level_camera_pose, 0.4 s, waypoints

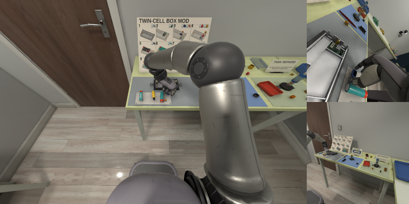R 84 437 369, -3 100 -3, 93 1 -37, 15, tips 13 20 105, 13 59 106, 5 36 62, -8 34 56. Base. Camera 455, 0 82 58, 100 0 0
R521609342497600497593501463015t500500500i500500500m500500500r500500500 B500500500

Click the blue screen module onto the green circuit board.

R521609342497600497593501463006t500506500i501492500
